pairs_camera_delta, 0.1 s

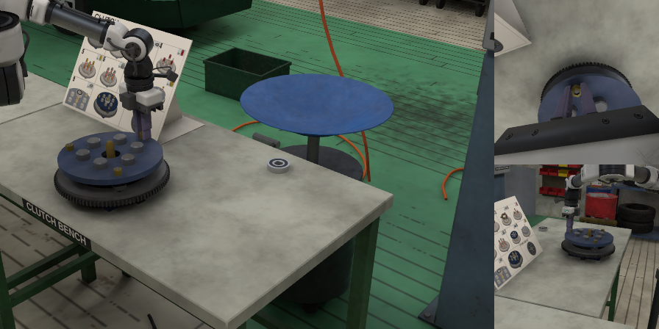R -253 -77 1617, -1 88 48, 71 35 -61, 16. Base. Camera 820, 1 -88 -48

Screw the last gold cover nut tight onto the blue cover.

position x=-1 y=+2 z=+0 rotation rx=-0.3 ry=+23.7 rz=+13.5 grip=-7 | base forward=+0 left=+0 turn_left=+0.0
